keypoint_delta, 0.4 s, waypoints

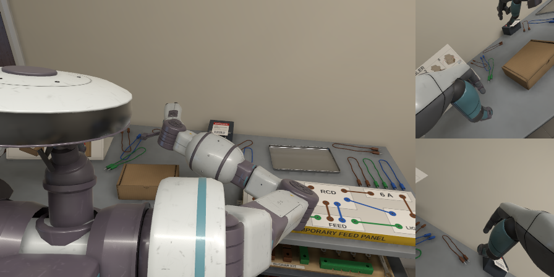R -123 651 1168, 1 74 68, 2 -68 74, 19, tips 21 30 153, 23 86 155, 9 54 93. L -454 703 939, 0 100 0, -26 0 -97, 25, tips 21 -27 153, 22 -90 155, 8 -54 93. Base. Camera 1711, 1 53 85, 100 -3 0

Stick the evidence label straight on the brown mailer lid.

R611494542508495507510500499t500500500i500500500m500500500 L500501500503499512496500487t500495500i501509500m500500501 B500500500
